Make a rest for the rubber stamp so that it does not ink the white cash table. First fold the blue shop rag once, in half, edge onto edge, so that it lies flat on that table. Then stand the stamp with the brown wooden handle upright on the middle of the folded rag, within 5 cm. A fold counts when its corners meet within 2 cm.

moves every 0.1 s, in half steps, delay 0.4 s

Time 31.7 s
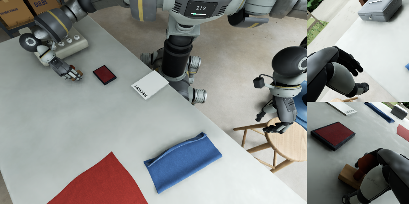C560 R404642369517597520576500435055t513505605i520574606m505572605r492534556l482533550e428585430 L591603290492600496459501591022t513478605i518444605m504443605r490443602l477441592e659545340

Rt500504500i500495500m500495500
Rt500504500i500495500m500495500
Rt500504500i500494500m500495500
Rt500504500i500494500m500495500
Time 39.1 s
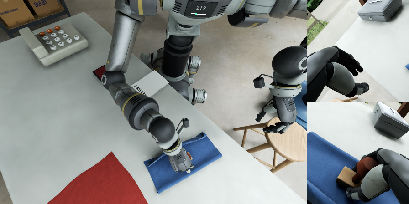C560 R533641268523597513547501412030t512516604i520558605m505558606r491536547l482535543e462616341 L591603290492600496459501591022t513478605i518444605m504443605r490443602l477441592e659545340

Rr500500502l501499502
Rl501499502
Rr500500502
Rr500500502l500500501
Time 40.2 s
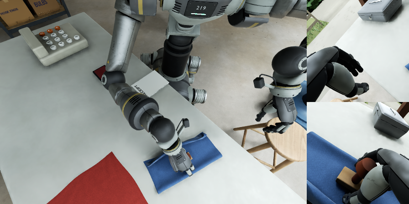C560 R532641268523597513547500412057t512505604i520574605m505574606r491534555l482532549e462616341 L591603290492600496459501591022t513478605i518444605m504443605r490443602l477441592e659545340

R500444500
R500426500
R500414500
R496410507
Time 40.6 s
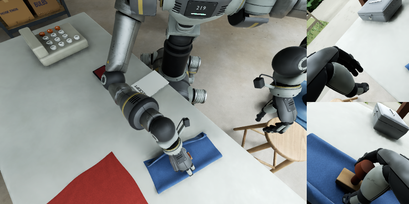C560 R533639268523597512547500412057t512505604i520574605m505574606r491534556l482533550e462616341 L591603290492600496459501591022t513478605i518444605m504443605r490443602l477441592e659545340

R489414524
R477428540
R473446551
R473460551
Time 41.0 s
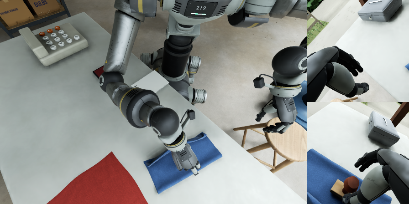C560 R533622268523597512547500412057t512505604i520574605m505574606r491534556l482533550e461612336 L591603290492600496459501591022t513478605i518444605m504443605r490443602l477441592e659545340

R480474539
R487486523
hold
R499500502
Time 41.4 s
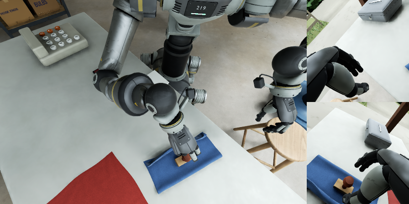C560 R528609275523597512546500411057t512505604i520574605m505574606r491534556l482533550e457609334 L591603290492600496459501591022t513478605i518444605m504443605r490443602l477441592e659545340

hold
hold
hold
hold
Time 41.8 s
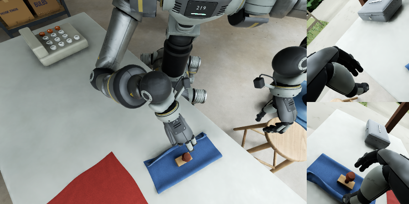C560 R526606281523597512547500411057t512505604i520574605m505574606r491534556l482533550e454609336 L591603290492600496459500591022t513478605i518444605m504443605r490443602l477441592e659545340

hold
hold
hold
hold
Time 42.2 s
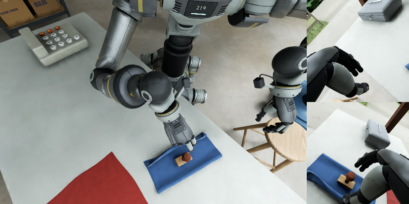C560 R526606281523597513547501412057t512505604i520574605m505574606r491534556l482533550e454609336 L591603290492600496459501591022t513478605i518444605m504443605r490443602l477441592e659545340

hold
hold
hold
hold
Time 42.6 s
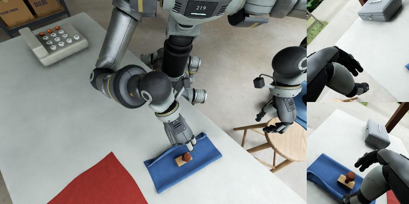C560 R526606281523597513547501412057t512505604i520574605m505574606r491534556l482533550e454609336 L591603290492600496459501591022t513478605i518444605m504443605r490443602l477441592e659545340

done
